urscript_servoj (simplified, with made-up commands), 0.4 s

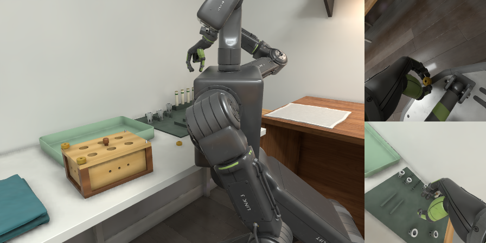R joints 79 130 -36 122 109 -88 23, 198 -485 1034, 0 0 -100, 94 -35 0, 33, tips 15 23 125, 24 70 126, 6 70 126, -10 40 66, -22 39 59. L joints -29 5 -14 67 140 41 -68, 90 231 268, -10 -23 -97, -38 -89 25, 19, tips 15 -29 123, 24 -63 125, 6 -63 125, -10 -41 57, -22 -41 52. Torso joints 255. Base. Camera -26 768 1192, 22 -92 -31, -97 -22 -3
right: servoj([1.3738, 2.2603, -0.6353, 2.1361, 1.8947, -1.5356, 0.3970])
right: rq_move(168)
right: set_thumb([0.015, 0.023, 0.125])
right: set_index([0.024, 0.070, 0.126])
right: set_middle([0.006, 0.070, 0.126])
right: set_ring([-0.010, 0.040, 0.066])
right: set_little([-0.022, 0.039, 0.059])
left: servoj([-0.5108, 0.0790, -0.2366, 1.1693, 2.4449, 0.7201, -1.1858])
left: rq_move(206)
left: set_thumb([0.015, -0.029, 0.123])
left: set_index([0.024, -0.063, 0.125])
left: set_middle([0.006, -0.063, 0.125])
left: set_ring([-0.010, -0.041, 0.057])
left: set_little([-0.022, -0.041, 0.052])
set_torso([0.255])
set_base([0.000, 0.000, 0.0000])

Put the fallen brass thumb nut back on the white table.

right: set_ring([-0.010, 0.040, 0.067])
right: set_little([-0.021, 0.039, 0.059])
left: servoj([-0.5459, 0.0819, -0.2403, 1.2421, 2.4606, 0.7552, -1.2123])
left: rq_move(245)
left: set_thumb([0.016, -0.038, 0.121])
left: set_index([0.023, -0.057, 0.123])
left: set_middle([0.006, -0.059, 0.123])
left: set_ring([-0.010, -0.042, 0.056])
left: set_little([-0.022, -0.041, 0.051])
set_base([0.000, 0.000, -0.0004])
